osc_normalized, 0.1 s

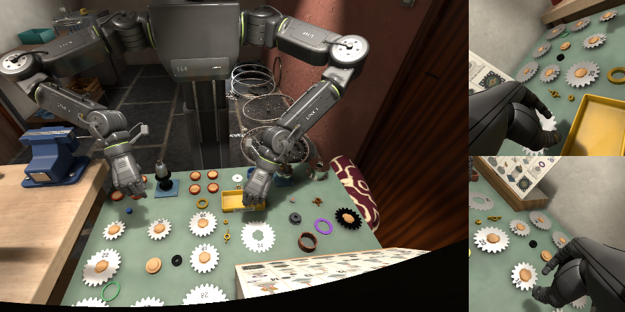R 470 -184 931, -3 12 -99, 97 26 1, 10, tips 13 23 105, 13 55 105, 5 37 62, -9 34 55, -18 33 50. L 496 113 876, -8 -9 -99, -81 58 1, 11, tips 12 -23 105, 12 -56 105, 5 -37 62, -9 -34 56, -18 -34 49. Base. Camera 886 23 1404, -74 9 -66, 12 99 0

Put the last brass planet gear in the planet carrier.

[0.000, 0.000, 0.000, 0.000, 0.000, 0.000, 0.74, 0.000, 0.000, 0.000, 0.000, 0.000, 0.000, 0.000, 0.000, 0.000, 0.000, 0.000, 0.000, 0.000, 0.000, 0.000, 0.037, -0.092, -0.029, 0.003, -0.009, -0.057, 0.73, 0.000, 0.000, 0.000, 0.000, 0.000, 0.000, 0.000, 0.000, 0.000, 0.000, 0.000, 0.000, 0.000, 0.000, 0.000, 0.000, 0.000, 0.000]
